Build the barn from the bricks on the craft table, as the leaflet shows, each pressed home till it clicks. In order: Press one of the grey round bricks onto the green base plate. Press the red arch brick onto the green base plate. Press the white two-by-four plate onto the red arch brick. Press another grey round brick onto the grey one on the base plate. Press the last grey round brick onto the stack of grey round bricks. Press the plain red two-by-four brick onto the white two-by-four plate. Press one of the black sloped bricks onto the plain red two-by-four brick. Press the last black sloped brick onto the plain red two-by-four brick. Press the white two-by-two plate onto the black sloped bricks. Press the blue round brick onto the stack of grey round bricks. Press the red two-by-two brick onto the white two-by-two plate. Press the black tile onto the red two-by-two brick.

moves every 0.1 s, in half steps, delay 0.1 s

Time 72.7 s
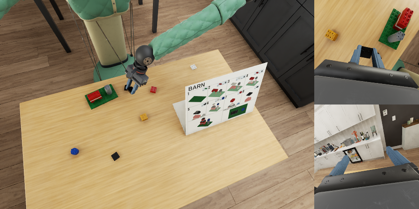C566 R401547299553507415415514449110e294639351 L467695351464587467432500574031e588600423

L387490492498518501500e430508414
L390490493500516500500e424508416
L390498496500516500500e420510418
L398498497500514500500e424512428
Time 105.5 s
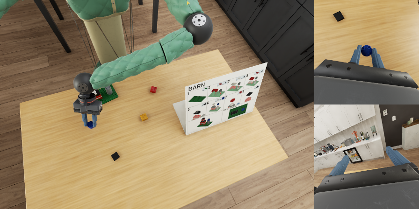C566 R401547299553507415415514449110e294639351 L432696310496582442400500507031e548618388

L534478604500488500500e541498526
L531480606500488500500e537494524
L527480607500488500500e534500523
L522482610502488499500e528508520
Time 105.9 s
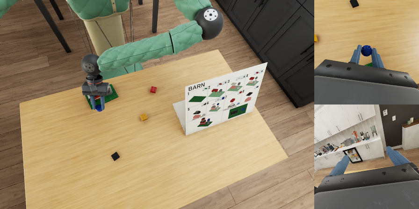C566 R401547299553507415415514449110e294639351 L440692333502581442400500497031e557616394

L517488606502488499500e520510516
L511494601502490499500e512514511
L505500585500492500500e507516507
L500508567500494500500e502520503
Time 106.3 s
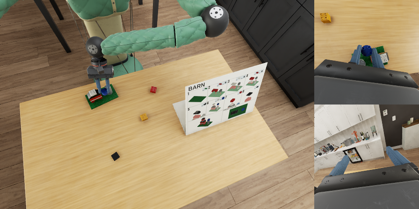C566 R401547299553507415415514449110e294639351 L442690351506582443400500490031e561618397

L497512540e497518499
L497512521e497514499
L499510510
hold
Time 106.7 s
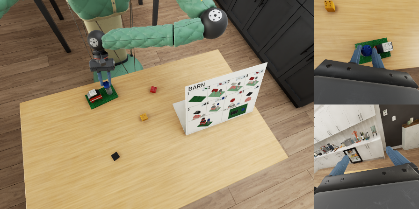C566 R401547299553507415415514449110e294639351 L442693358507582443401500488031e560621397

hold
hold
L501498502
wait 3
L501504502500498500500
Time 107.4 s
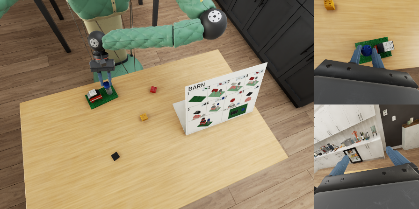C566 R401547299553507415415514449110e294639351 L442693358507582443401500488031e561621397

L501510502
L501512502
L501508502
L499508503
